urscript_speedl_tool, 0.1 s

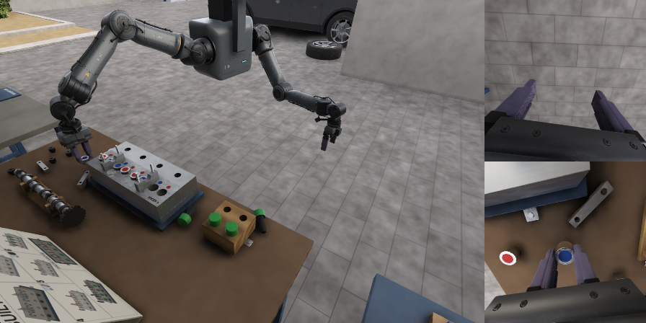R -608 609 807, 0 100 0, -56 -1 -83, 29. L 487 794 1192, 0 100 0, 67 0 74, 94. Base. Camera 1526, 1 61 79, 100 -1 0

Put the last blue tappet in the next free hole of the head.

speedl(in_tool([0.140, -0.001, -0.174, 0.00, 0.00, 0.00]), a=5) # right
rq_move(255) # right
speedl(in_tool([0.000, 0.000, 0.000, 0.00, 0.00, 0.00]), a=5) # left
rq_move(0) # left
set_base([0.000, 0.000, 0.00])
